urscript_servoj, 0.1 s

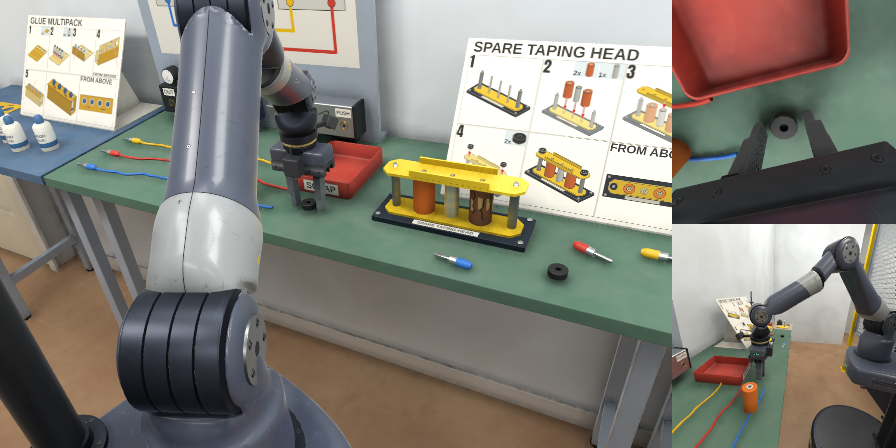R joints -37 55 66 0 60 -161, 503 337 19, 0 0 -100, 32 -95 0, 44. Torso joints 470. Camera -81 -358 565, 57 61 -56, 68 -72 -9
servoj([-0.6500, 0.9557, 1.1447, -0.0012, 1.0394, -2.8161])
rq_move(153)
set_torso([0.470])

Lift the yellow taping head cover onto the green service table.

servoj([-0.6434, 0.8941, 1.1252, -0.0014, 1.1221, -2.8052])
